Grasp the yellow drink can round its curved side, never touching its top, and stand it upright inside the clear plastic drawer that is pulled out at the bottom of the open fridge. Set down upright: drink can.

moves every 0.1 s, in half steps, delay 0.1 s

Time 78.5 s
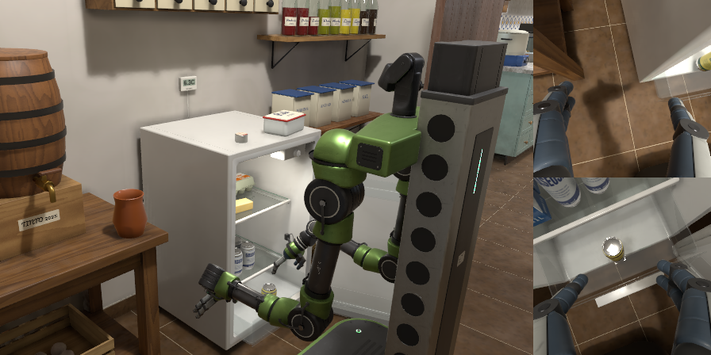C520 R533751679478590538586500551096t500443645i512556647m488556647e623703608 L469751609473587542584500555126t500575645i512426647m488426647e542703530

hold
hold
hold
hold
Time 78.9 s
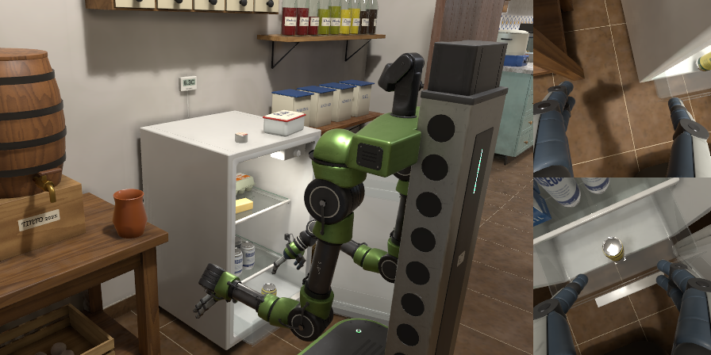C520 R533751679478590538586500551096t500443645i512556647m488556647e623703608 L469751609473587542584500555126t500575645i512426647m488426647e542703530

done
